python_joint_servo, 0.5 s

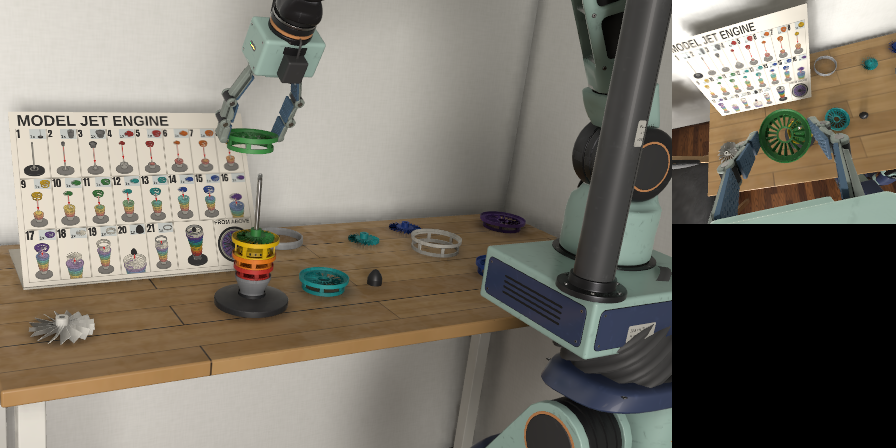R joints -85 18 -22 99 -25 51 74, 356 439 1063, 50 4 -86, 7 -100 -1, 82. Torso joints 313. Base. Camera -768 911 1300, 83 -47 -30, -46 -88 10
arm.servo_j([-1.481, 0.307, -0.392, 1.725, -0.431, 0.898, 1.290])
arm.gripper.move(0.082)
torso.move(0.313)
base.move(0.000, 0.000, 0.000)

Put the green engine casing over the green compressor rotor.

arm.servo_j([-1.455, 0.277, -0.412, 1.788, -0.455, 0.862, 1.292])
arm.gripper.move(0.073)
